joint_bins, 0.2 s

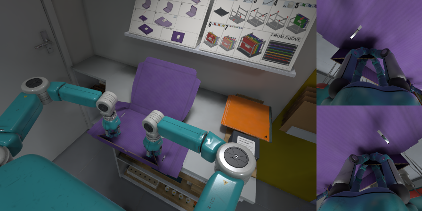R joints 102 38 -83 100 98 -80 -96, 439 -55 23, 1 0 -100, -100 2 -1, 2, tips 0 -8 123, 9 0 123, 0 8 124, -9 0 123. L joints 91 55 -74 112 94 -87 -102, 437 167 25, 0 1 -100, 100 4 0, 3, tips 0 9 123, 8 0 123, 0 -8 123, -8 0 123. Torso joints 272. Base. Camera 78 -230 678, 68 31 -67, 46 -89 6

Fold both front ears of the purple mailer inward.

128 140 123 130 131 133 181 0 128 128 128 128 128 128 128 128 128 128 128 128 124 140 129 125 129 130 176 0 128 128 128 128 128 128 128 128 128 128 128 128 128 128 128 128
